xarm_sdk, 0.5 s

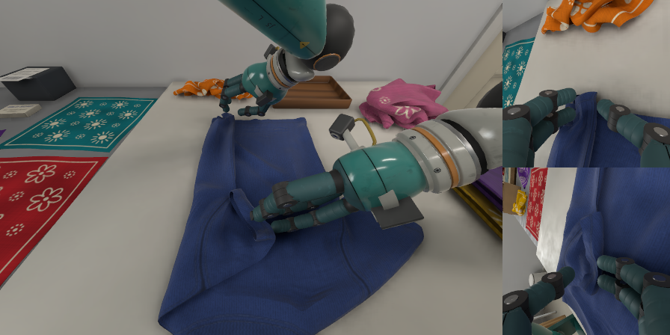R 306 -26 845, -1 80 -59, 31 -56 -77, 23, tips 0 -21 146, 12 20 147, -12 20 147. L 596 38 843, 49 58 -65, 16 -80 -58, 22, tips 0 20 145, 12 -19 147, -12 -19 146. Base. Head 0 45. Camera 189 0 1046, 71 0 -71, 0 -100 0
right.set_servo_cartesian([306.5, -26.2, 845.3, -127.8, -14.2, 11.2])
right.set_gripper_position(158)
right.move_thumb(0.0, -20.9, 145.6)
right.move_index(11.5, 19.7, 146.7)
right.move_middle(-11.5, 19.7, 146.7)
left.set_servo_cartesian([595.8, 37.6, 843.2, -138.2, -28.6, -11.9])
left.set_gripper_position(147)
left.move_thumb(0.0, 20.2, 145.5)
left.move_index(11.5, -18.8, 146.7)
left.move_middle(-11.5, -18.7, 146.4)
base.move(0.0, 0.0, 0.0)
head.move(0.0, 45.1)

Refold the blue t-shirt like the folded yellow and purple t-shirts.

right.set_servo_cartesian([307.3, -44.5, 844.9, -134.5, -11.7, 11.5])
right.set_gripper_position(162)
right.move_thumb(0.0, -21.2, 145.6)
right.move_index(11.5, 20.1, 146.6)
right.move_middle(-11.5, 20.0, 146.7)
left.set_servo_cartesian([594.6, 21.6, 845.6, -148.0, -29.3, -9.0])
left.set_gripper_position(157)
left.move_thumb(0.0, 20.8, 145.4)
left.move_index(11.5, -19.2, 146.6)
left.move_middle(-11.5, -19.9, 146.4)
base.move(0.1, 0.0, 0.0)
